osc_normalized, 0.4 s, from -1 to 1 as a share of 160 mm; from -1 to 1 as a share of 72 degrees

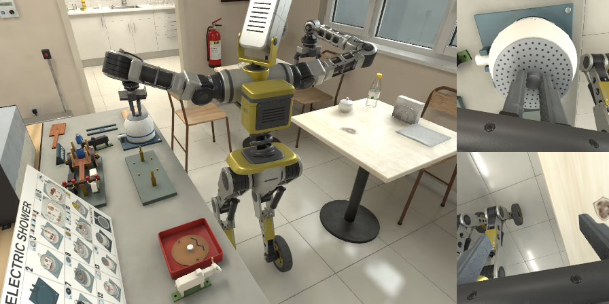R 288 -404 241, 0 0 -100, 0 -100 0, 110. L 309 460 134, 0 0 -100, -22 -98 0, 17. Base. Camera -966 480 697, 79 -29 -54, -34 -94 -1

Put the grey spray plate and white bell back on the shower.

[0.000, 0.000, 0.000, 0.000, 0.000, 0.000, -1.00, 0.000, 0.002, -0.002, 0.000, 0.000, -0.661, 1.00, 0.000, 0.000, 0.000]
